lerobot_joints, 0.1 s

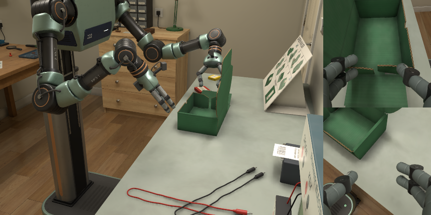R joints 13 31 120 51 -94 73, 524 -252 151, 44 37 -82, 64 -77 0, 60, tips 0 -39 145, 12 38 147, -12 38 147. L joints 37 3 74 48 -102 10, 609 92 116, 6 -70 -71, -100 1 -10, 60, tips 0 39 145, 12 -37 147, -12 -38 147. Torso joints 732. Base. Camera 873 -1244 601, -31 86 -41, 94 34 0
{"right_j1.pos": 13.1, "right_j2.pos": 31.0, "right_j3.pos": 119.5, "right_j4.pos": 51.1, "right_j5.pos": -94.2, "right_j6.pos": 73.0, "right_grip.pos": 47, "right_thumb_x.pos": 0.0, "right_thumb_y.pos": -39.0, "right_thumb_z.pos": 145.5, "right_index_x.pos": 11.5, "right_index_y.pos": 37.5, "right_index_z.pos": 146.5, "right_middle_x.pos": -11.5, "right_middle_y.pos": 37.9, "right_middle_z.pos": 146.7, "left_j1.pos": 37.3, "left_j2.pos": 2.7, "left_j3.pos": 74.3, "left_j4.pos": 48.3, "left_j5.pos": -102.2, "left_j6.pos": 10.3, "left_grip.pos": 47, "left_thumb_x.pos": 0.0, "left_thumb_y.pos": 39.0, "left_thumb_z.pos": 145.5, "left_index_x.pos": 11.5, "left_index_y.pos": -37.5, "left_index_z.pos": 146.7, "left_middle_x.pos": -11.5, "left_middle_y.pos": -37.8, "left_middle_z.pos": 146.5, "t1.pos": 732.4, "forward.pos": 0.0, "left.pos": 0.0, "turn_left.pos": 0.0}

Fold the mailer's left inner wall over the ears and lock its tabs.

{"right_j1.pos": 15.4, "right_j2.pos": 29.7, "right_j3.pos": 114.4, "right_j4.pos": 54.5, "right_j5.pos": -93.6, "right_j6.pos": 64.0, "right_grip.pos": 49, "right_thumb_x.pos": 0.0, "right_thumb_y.pos": -39.9, "right_thumb_z.pos": 145.4, "right_index_x.pos": 11.5, "right_index_y.pos": 39.5, "right_index_z.pos": 146.5, "right_middle_x.pos": -11.5, "right_middle_y.pos": 38.8, "right_middle_z.pos": 146.7, "left_j1.pos": 38.4, "left_j2.pos": 6.4, "left_j3.pos": 69.9, "left_j4.pos": 52.2, "left_j5.pos": -101.7, "left_j6.pos": 8.8, "left_grip.pos": 30, "left_thumb_x.pos": 0.0, "left_thumb_y.pos": 27.0, "left_thumb_z.pos": 145.5, "left_index_x.pos": 11.5, "left_index_y.pos": -25.5, "left_index_z.pos": 146.7, "left_middle_x.pos": -11.5, "left_middle_y.pos": -25.8, "left_middle_z.pos": 146.5, "t1.pos": 732.3, "forward.pos": 0.0, "left.pos": -0.1, "turn_left.pos": 0.0}
